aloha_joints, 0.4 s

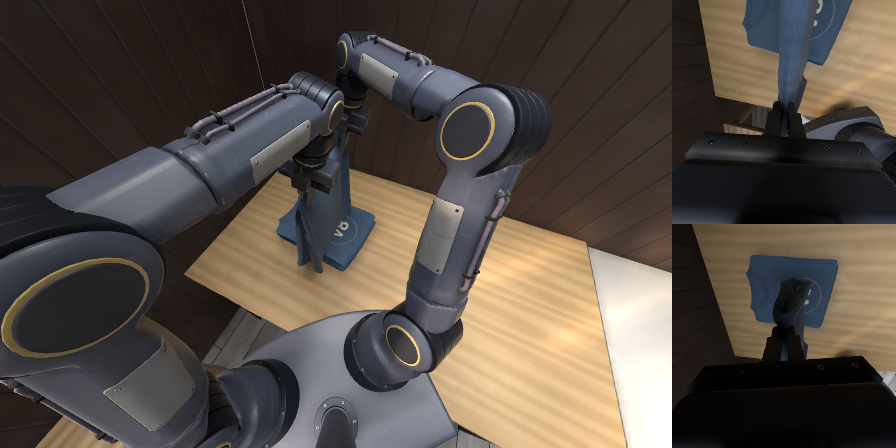R joints -13 26 -8 69 -10 80 47, 542 -216 402, 12 13 -98, -65 -74 -17, 9. L joints -62 37 -16 75 -14 85 8, 387 -79 402, 12 13 -98, -66 -74 -17, 9. Torso joints 587. Base. Head -20 55. Camera 41 -26 790, 54 -19 -82, -34 -94 0
[-1.085, 0.639, -0.279, 1.315, -0.241, 1.488, 0.140, 0.08, -0.219, 0.449, -0.144, 1.197, -0.169, 1.403, 0.817, 0.08, 0.587, 0.000, 0.000, 0.000, -0.347, 0.958]

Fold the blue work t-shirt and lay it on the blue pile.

[-1.085, 0.639, -0.280, 1.315, -0.242, 1.489, 0.141, 0.07, -0.219, 0.449, -0.144, 1.197, -0.169, 1.402, 0.817, 0.08, 0.587, 0.000, 0.000, 0.000, -0.346, 0.958]
